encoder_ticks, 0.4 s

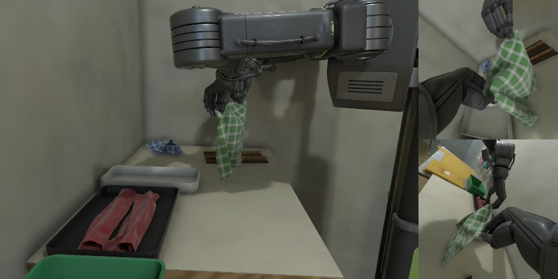R joints 96 67 -103 119 121 -43 -44, 428 -143 260, 2 19 -98, 16 97 19, 0, tips 13 38 102, 19 47 105, 4 46 104, -11 42 103, -24 44 92. L joints 84 42 -92 130 49 -62 57, 434 25 233, 5 -5 -100, -77 63 -7, 0, tips 13 -37 102, 17 -49 105, 4 -49 104, -11 -46 103, -23 -46 92. Torso joints 834. Base. Camera 66 878 373, 41 -88 -24, -90 -43 2
3142,2809,881,3402,3421,1556,1545,0,13,38,102,19,47,105,4,46,104,-11,42,103,-24,44,92,3001,2528,1004,3524,2610,1337,2699,0,13,-37,102,17,-49,105,4,-49,104,-11,-46,103,-23,-46,92,834,0,0,2048

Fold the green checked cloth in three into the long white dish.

3147,2728,907,3319,3447,1513,1531,0,15,50,96,17,37,101,4,43,103,-11,42,103,-24,44,92,3023,2557,1033,3561,2614,1257,2789,0,14,-50,96,17,-40,101,4,-45,103,-11,-45,103,-23,-46,92,834,0,0,2048
